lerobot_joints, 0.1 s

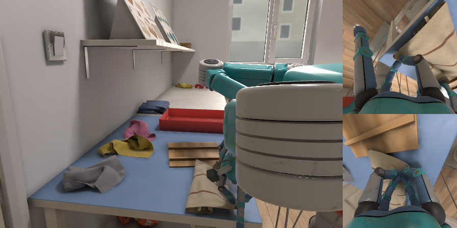R joints 97 31 -88 136 64 -91 -5, 326 -65 34, 40 -1 -92, -61 74 -28, 4, tips 0 -9 120, 9 0 119, 0 8 119, -5 0 118. L joints 88 56 -82 137 -95 73 96, 315 135 36, 1 -12 -99, 100 -5 1, 0, tips 0 8 122, 84 0 118, 0 -4 120, -75 0 122. Torso joints 297. Base. Camera 405 646 371, 12 -96 -24, -99 -13 0
{"right_j1.pos": 96.8, "right_j2.pos": 31.1, "right_j3.pos": -88.2, "right_j4.pos": 135.8, "right_j5.pos": 63.7, "right_j6.pos": -90.9, "right_j7.pos": -5.0, "right_grip.pos": 3, "right_thumb_x.pos": 0.0, "right_thumb_y.pos": -9.3, "right_thumb_z.pos": 119.7, "right_index_x.pos": 8.6, "right_index_y.pos": 0.0, "right_index_z.pos": 119.5, "right_middle_x.pos": 0.0, "right_middle_y.pos": 7.8, "right_middle_z.pos": 119.2, "right_ring_x.pos": -4.6, "right_ring_y.pos": 0.0, "right_ring_z.pos": 117.5, "left_j1.pos": 88.5, "left_j2.pos": 56.4, "left_j3.pos": -81.8, "left_j4.pos": 136.6, "left_j5.pos": -95.2, "left_j6.pos": 72.7, "left_j7.pos": 96.4, "left_grip.pos": 0, "left_thumb_x.pos": 0.0, "left_thumb_y.pos": 8.4, "left_thumb_z.pos": 121.6, "left_index_x.pos": 84.0, "left_index_y.pos": 0.0, "left_index_z.pos": 118.2, "left_middle_x.pos": 0.0, "left_middle_y.pos": -4.4, "left_middle_z.pos": 119.8, "left_ring_x.pos": -75.3, "left_ring_y.pos": 0.0, "left_ring_z.pos": 121.8, "t1.pos": 297.2, "forward.pos": 0.0, "left.pos": 0.0, "turn_left.pos": 0.0}

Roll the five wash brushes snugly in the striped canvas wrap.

{"right_j1.pos": 96.5, "right_j2.pos": 31.0, "right_j3.pos": -87.9, "right_j4.pos": 136.0, "right_j5.pos": 64.4, "right_j6.pos": -90.6, "right_j7.pos": -4.9, "right_grip.pos": 0, "right_thumb_x.pos": 0.0, "right_thumb_y.pos": 4.6, "right_thumb_z.pos": 110.3, "right_index_x.pos": -13.4, "right_index_y.pos": 0.0, "right_index_z.pos": 104.0, "right_middle_x.pos": 0.0, "right_middle_y.pos": -14.2, "right_middle_z.pos": 103.1, "right_ring_x.pos": 13.1, "right_ring_y.pos": 0.0, "right_ring_z.pos": 104.3, "left_j1.pos": 88.2, "left_j2.pos": 56.1, "left_j3.pos": -81.7, "left_j4.pos": 136.4, "left_j5.pos": -93.7, "left_j6.pos": 72.8, "left_j7.pos": 96.2, "left_grip.pos": 0, "left_thumb_x.pos": 0.0, "left_thumb_y.pos": 1.7, "left_thumb_z.pos": 117.8, "left_index_x.pos": 83.6, "left_index_y.pos": 0.0, "left_index_z.pos": 117.8, "left_middle_x.pos": 0.0, "left_middle_y.pos": 2.4, "left_middle_z.pos": 115.1, "left_ring_x.pos": -75.2, "left_ring_y.pos": 0.0, "left_ring_z.pos": 121.9, "t1.pos": 297.2, "forward.pos": 0.1, "left.pos": 0.0, "turn_left.pos": 0.0}
